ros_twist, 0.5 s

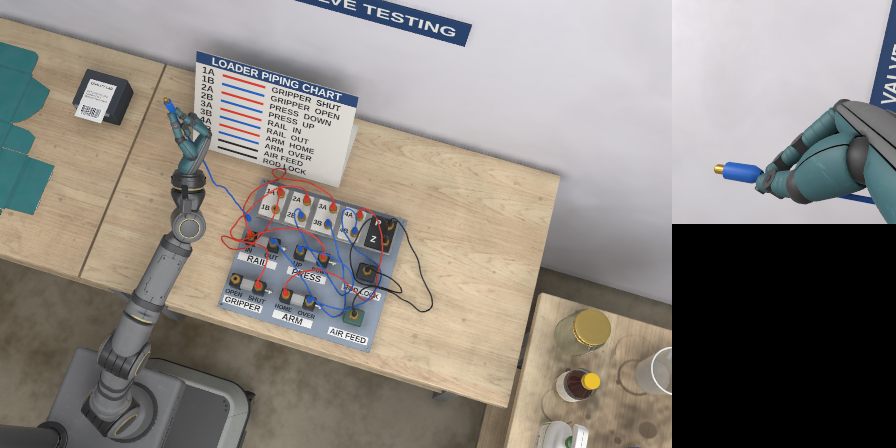R 593 -61 674, 36 62 70, 86 -51 0, 0, tips 15 31 106, 14 44 106, 5 37 57. Base. Camera 107 -496 1957, 28 7 -96, 30 -95 2

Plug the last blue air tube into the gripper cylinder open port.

twist: {linear: {x: 0.109, y: 0.145, z: -0.091}, angular: {x: -0.33, y: 0.25, z: -0.37}}
gripper: {position: 0.000}
thumb: {thumb_x: 0.000, thumb_y: 0.000, thumb_z: 0.000}
index: {index_x: 0.000, index_y: 0.000, index_z: 0.000}
middle: {middle_x: 0.000, middle_y: 0.000, middle_z: 0.000}
cmd_vel: {linear: {x: 0.000, y: 0.000}, angular: {z: 0.000}}
